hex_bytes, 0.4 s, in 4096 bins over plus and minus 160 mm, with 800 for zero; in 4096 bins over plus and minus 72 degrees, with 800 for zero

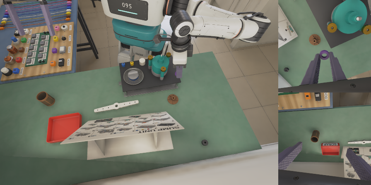R -466 448 525, -3 88 -48, 100 0 -6, 128. L 167 575 386, 18 98 -4, 15 1 99, 26. Base. Camera 1572, -3 90 44, 100 3 0

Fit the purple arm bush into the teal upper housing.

800800800800800800000A81AF05A37C47F7693E1B800800800
